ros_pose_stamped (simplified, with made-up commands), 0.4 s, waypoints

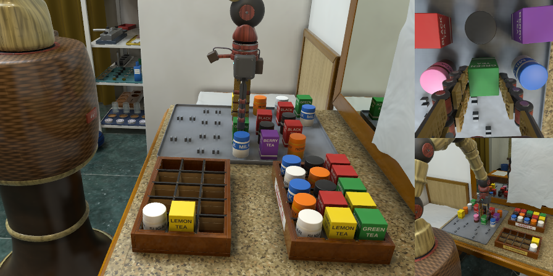R 623 18 78, 0 0 -100, 9 -100 0, 41. Base. Camera 658 -889 459, -12 89 -44, 99 15 2
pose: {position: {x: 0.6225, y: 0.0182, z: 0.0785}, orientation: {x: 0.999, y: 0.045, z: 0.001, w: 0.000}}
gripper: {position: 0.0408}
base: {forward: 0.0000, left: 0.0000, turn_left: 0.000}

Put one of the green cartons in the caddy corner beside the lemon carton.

pose: {position: {x: 0.6205, y: -0.0009, z: 0.1490}, orientation: {x: 0.999, y: 0.044, z: 0.002, w: 0.000}}
gripper: {position: 0.0391}
base: {forward: -0.0001, left: 0.0001, turn_left: 0.000}
